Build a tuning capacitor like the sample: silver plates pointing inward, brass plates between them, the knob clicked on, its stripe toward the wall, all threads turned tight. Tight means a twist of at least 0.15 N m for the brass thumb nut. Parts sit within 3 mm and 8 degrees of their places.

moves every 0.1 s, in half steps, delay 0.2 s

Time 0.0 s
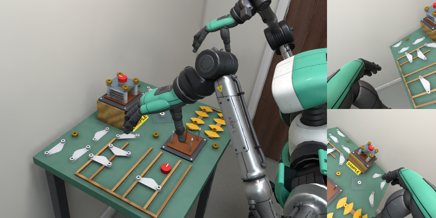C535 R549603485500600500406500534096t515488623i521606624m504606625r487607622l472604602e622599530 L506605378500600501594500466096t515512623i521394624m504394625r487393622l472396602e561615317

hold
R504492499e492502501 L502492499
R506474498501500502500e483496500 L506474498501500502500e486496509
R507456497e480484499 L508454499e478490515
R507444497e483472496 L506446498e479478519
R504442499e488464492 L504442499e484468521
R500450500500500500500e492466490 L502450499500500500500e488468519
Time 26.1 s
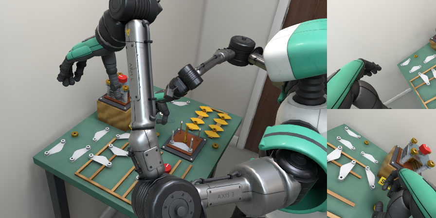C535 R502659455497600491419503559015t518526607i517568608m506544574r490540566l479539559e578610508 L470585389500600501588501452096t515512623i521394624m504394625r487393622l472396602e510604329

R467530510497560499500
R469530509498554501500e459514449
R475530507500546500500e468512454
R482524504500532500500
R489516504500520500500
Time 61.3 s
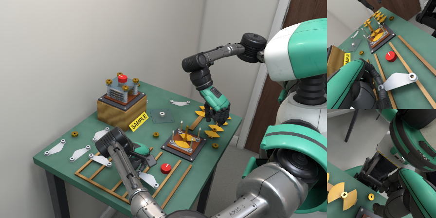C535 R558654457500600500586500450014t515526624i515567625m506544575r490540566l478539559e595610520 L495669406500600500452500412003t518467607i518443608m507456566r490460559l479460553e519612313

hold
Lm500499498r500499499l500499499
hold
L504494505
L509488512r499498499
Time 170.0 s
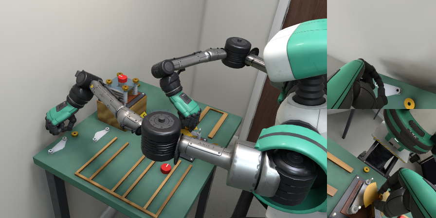C535 R534660452502600498586497449003t515535625i516560626m507545562r490543556l478542551e577611507 L427666442500600500594500535000t517461606i519449607m507457568r490459561l479460555e508617387

R500516500
R500510500t502510497i502491497
R502506499t500503499i500497499
Rt500499500i500501500
Rt500498500
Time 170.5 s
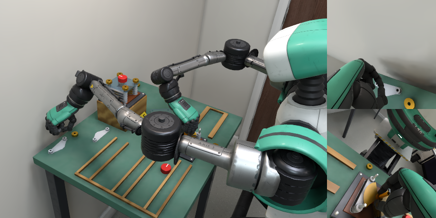C535 R534666452502600498586497449003t516535624i516560626m507545562r490543556l478542551e577613507 L427666442500600500594500535000t517461606i519449607m507457568r490459561l479460555e508617387

Rt500498500i500502500
Rt500498500i500502500
Rt500495500i499505500m500500502r500499501l500499501
Rt500494500i499505500m500497505r500499502l500500503
Rm500499507r500498506l500499504
Rt500498500m499500509r500499504l501498506
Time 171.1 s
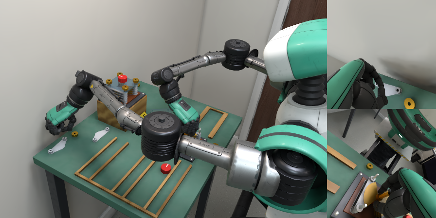C535 R534666452502600498586497449011t515529625i515565626m507545563r490542556l478542551e577613507 L427666442500600500594500535000t517461606i519449607m507457568r490459561l479460555e508617387

Rm499500508r500497504
Rm500500508r500498503l500500502
Ri500499499m500501508r500499503l500500502
Rm500502507
hold
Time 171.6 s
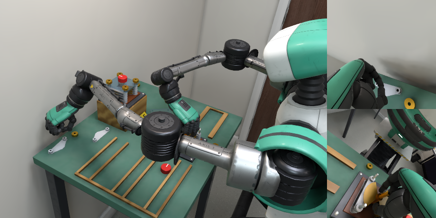C535 R534666452502600498586497449014t515526625i515568626m506543574r490539563l478540558e577613507 L427666442500600500594500535000t517461606i519449607m507457568r490459561l479460555e508617387

Rm500501504r500501501
Rr500501501l501499501 Lt500498499
R500496500r500501501
R500484500m499500500r500500501 L507496502500504500500t501502500i500497500m500500501r500500501l500500501
R504468505m499499499 L517492504500512500500t500509501i498489501m500500502r500501503l500501502
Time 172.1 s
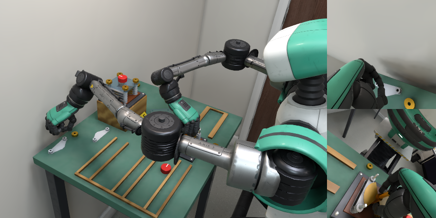C535 R534665452502600498586497449015t515526625i515567625m506545582r490540565l479539560e577613507 L427666442500600500594500535000t517461606i519449607m507457568r490459561l479460555e508617387

R515452524503500501500m500499497 L526488505500522500500t500512502i498484501m500500505r500501505l500502503
R531444548m500499496 L534488506500528500500t499511502i498486501m499500505
R546452570501500502500e561476548 L540490509500534500500t500506501m500500502l500500502
R553468585501500502500m500499498e573480552 L540494511500538500500t500503499m500500501
R551486585503500501500m500499498e571494546 L538496509502538499500t500501499
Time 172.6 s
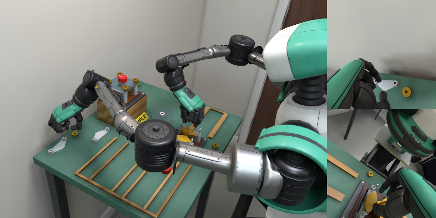C535 R540654461501600499586499449014t515526625i515567625m506544578r490540566l479539560e585608514 L434664443500600500599500515014t517473608i517432608m506457574r490460565l478462558e504616375

R545498573503500501500m500499498e563502536 L538500509501538497500
R532506550m500499498e545504524 L537502507499538498500
R518506532m500500498 L537502507500538500500
R509506514 L537506507502538499500
L538510509501536497500
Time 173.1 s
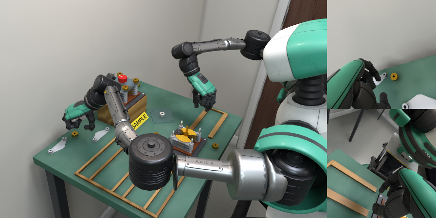C535 R550653478500600500586500449014t515526625i515567625m506543576r490540566l479539560e599608523 L444664446499600500598501480015t517474607i517432608m506457574r490460566l478461559e503617363

Rm500500499 L535512508499532498500
L531510508500528500500
L524508506502520499500e501498485
L517508504502512499500
L509504501500506500500
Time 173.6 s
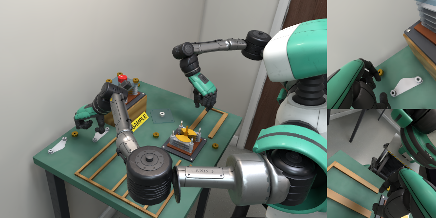C535 R550654478500600500586500449014t515526625i515567625m506544575r490540566l479539560e600608523 L452667448500600500589500455015t517474607i517432608m506457574r490460566l478461559e503618356

R500500500
hold
hold
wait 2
L500504500
L497512499
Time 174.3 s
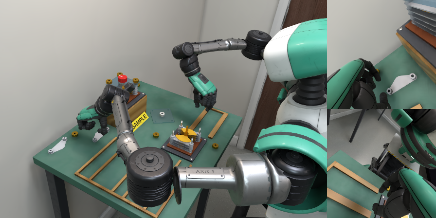C535 R550654478500600500586500449014t515526625i515567625m506544575r490540566l479539560e600608523 L453667448500600500588500452015t517474607i517432608m506457574r490460566l478461559e503618356

L497524499
L497530499
L499530498
L499524498500498500500
L500520500
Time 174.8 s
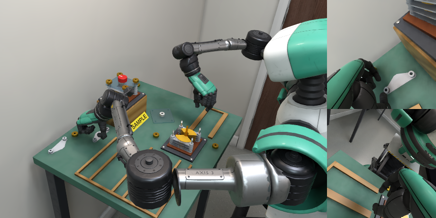C535 R550654478500600500586500449014t515526625i515567625m506544575r490540566l479539560e600608523 L453673448500600500588500452015t517474607i517432608m506457574r490460566l478461559e503621356

L500518500
L500516500
L502512499
L502506499
hold
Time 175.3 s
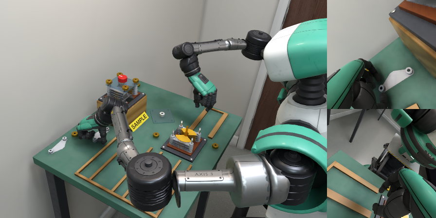C535 R550654478500600500586500449014t515526625i515567625m506544575r490540566l479539560e600608523 L452678448500600500588500453015t517474607i517432608m506457574r490460566l478461559e503623356

hold
Lt501495500i501506500
hold
Li501506500
Lt500498500i501506500
Li501506500
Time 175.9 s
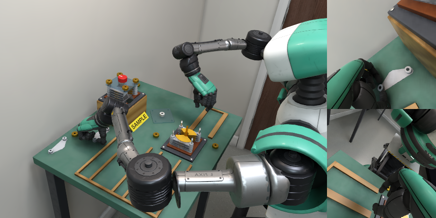C535 R550654478500600500586500449014t515526625i515567625m506544575r490540566l479539560e600608523 L452678448500600500588500453008t518470607i518437608m506457574r490460566l478461559e503623356

Lt499498500i500506500
Lt500497500i501506500
Lt500500499i500502499
Lt501497498i501503497m500500498r500500498l501499499
Lt501496497i501504496m500500497r500500497l501499497
